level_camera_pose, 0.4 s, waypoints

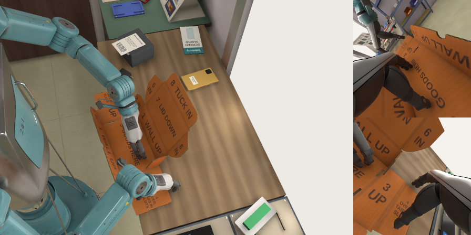R 3 1056 378, -13 99 -4, 91 14 38, 96, tips 16 -12 123, 21 103 125, 4 106 126. L -75 1067 561, 13 99 5, -35 0 94, 96, tips 18 9 122, 21 -101 125, 3 -107 125. Base. Camera 1883, 5 84 53, 100 -6 0
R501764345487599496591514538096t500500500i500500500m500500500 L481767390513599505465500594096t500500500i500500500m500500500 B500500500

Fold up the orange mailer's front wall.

R496766343487599496593514535096i500503499m500501499 L480766390508598517466487593095t497502501i503511502
